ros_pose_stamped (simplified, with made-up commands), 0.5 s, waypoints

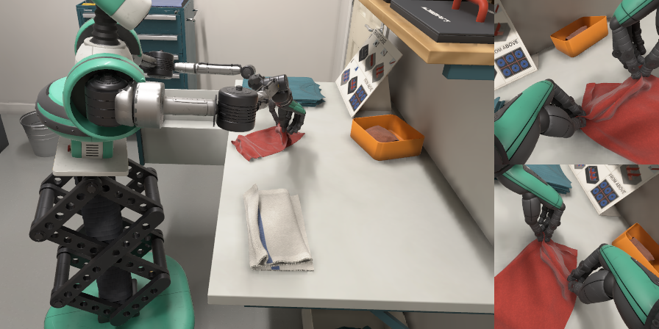R 607 86 863, -7 9 -99, 89 45 -2, 0, tips 15 40 124, 22 50 126, 5 50 123, -13 47 122, -28 49 110. L 632 211 827, 3 -32 -95, -95 29 -12, 0, tips 16 -38 125, 22 -51 126, 4 -49 125, -12 -47 121, -28 -49 109. Base. Camera 105 -1181 1520, 24 83 -51, 96 -26 2
right_pose: {position: {x: 0.6065, y: 0.0863, z: 0.8629}, orientation: {x: -0.522, y: -0.851, z: -0.019, w: 0.054}}
right_gripper: {position: 0.0000}
right_thumb: {thumb_x: 0.0154, thumb_y: 0.0403, thumb_z: 0.1237}
right_index: {index_x: 0.0219, index_y: 0.0504, index_z: 0.1257}
right_middle: {middle_x: 0.0050, middle_y: 0.0499, middle_z: 0.1229}
right_ring: {ring_x: -0.0127, ring_y: 0.0466, ring_z: 0.1215}
right_little: {little_x: -0.0279, little_y: 0.0494, little_z: 0.1097}
left_pose: {position: {x: 0.6324, y: 0.2106, z: 0.8275}, orientation: {x: 0.579, y: -0.799, z: 0.139, w: 0.085}}
left_gripper: {position: 0.0000}
left_thumb: {thumb_x: 0.0160, thumb_y: -0.0384, thumb_z: 0.1250}
left_index: {index_x: 0.0221, index_y: -0.0505, index_z: 0.1257}
left_middle: {middle_x: 0.0043, middle_y: -0.0488, middle_z: 0.1251}
left_ring: {ring_x: -0.0123, ring_y: -0.0466, ring_z: 0.1212}
left_little: {little_x: -0.0278, little_y: -0.0494, little_z: 0.1087}
base: {forward: 0.0000, left: 0.0000, turn_left: 0.000}

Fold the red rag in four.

right_pose: {position: {x: 0.6238, y: 0.0925, z: 0.8521}, orientation: {x: -0.512, y: -0.853, z: -0.104, w: -0.007}}
right_thumb: {thumb_x: 0.0214, thumb_y: 0.0791, thumb_z: 0.0989}
right_index: {index_x: 0.0178, index_y: 0.0238, index_z: 0.1111}
right_middle: {middle_x: 0.0043, middle_y: 0.0429, middle_z: 0.1191}
right_ring: {ring_x: -0.0128, ring_y: 0.0468, ring_z: 0.1216}
left_pose: {position: {x: 0.6322, y: 0.2102, z: 0.8280}, orientation: {x: 0.573, y: -0.793, z: 0.177, w: 0.102}}
left_thumb: {thumb_x: 0.0215, thumb_y: -0.0833, thumb_z: 0.0977}
left_index: {index_x: 0.0180, index_y: -0.0245, index_z: 0.1117}
left_middle: {middle_x: 0.0051, middle_y: -0.0368, middle_z: 0.1186}
left_ring: {ring_x: -0.0123, ring_y: -0.0467, ring_z: 0.1213}
left_little: {little_x: -0.0276, little_y: -0.0501, little_z: 0.1087}
